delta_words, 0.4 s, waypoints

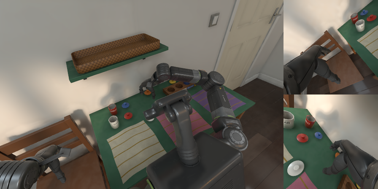R -15 550 618, 0 100 0, -78 1 62, 77, tips 15 1 124, 23 92 125, 6 93 125, -10 40 66, -21 39 59. L -357 493 189, 0 100 0, 48 0 -88, 96, tips 15 12 123, 21 -106 124, 4 -106 125, -13 -107 122, -28 -104 102. Base. Camera 1416, -7 66 75, 100 10 0

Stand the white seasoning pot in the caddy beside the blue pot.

R left 135 down 3 near 88 ccw 6 open 1t500500500i500501500m500499500r500500500l500500500 L right 0 B500500500
